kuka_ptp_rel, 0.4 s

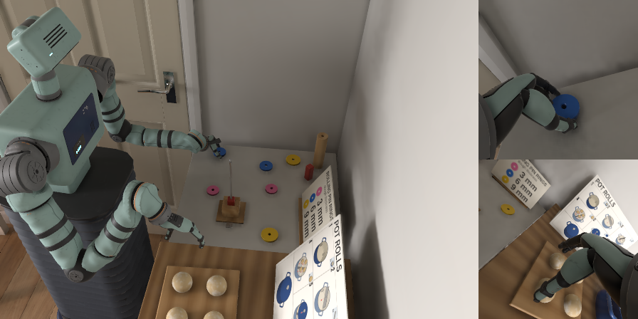R joints 22 15 -9 130 63 -140 76, 426 -190 242, 0 0 -100, 100 0 0, 81, tips 13 -10 103, 18 89 104, 3 90 105. L joints -2 12 2 96 -4 -94 149, 380 438 12, 47 15 -87, 30 -95 0, 35, tips 13 -6 104, 13 -70 105, 5 -36 63. Torso joints 317. Base. Camera 712 -899 1262, -13 71 -69, 98 18 0

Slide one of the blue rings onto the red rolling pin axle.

L: GRIP(17.7)
L: SET_thumb({thumb_x 0.9, thumb_y -17.4, thumb_z -1.9})
L: SET_index({index_x 1.2, index_y 16.5, index_z -2.8})
L: SET_middle({middle_x 0.0, middle_y 0.0, middle_z -4.0})
